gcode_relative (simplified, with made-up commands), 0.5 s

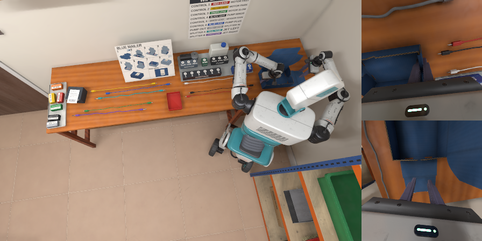R 637 -139 878, 8 7 -99, 94 33 10, 40. L 462 107 831, 15 9 -98, -52 85 0, 9. Base. Camera -551 351 2217, 28 14 -95, 44 -90 0

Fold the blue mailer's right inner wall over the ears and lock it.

T1 G91 G1 X-57.8 Y-21.8 Z6.8 A2.5 B4.9 C-49.0 S79.8
T2 G91 G1 X1.6 Y39.4 Z-0.2 A0.2 B0.2 C-11.6 S0.0
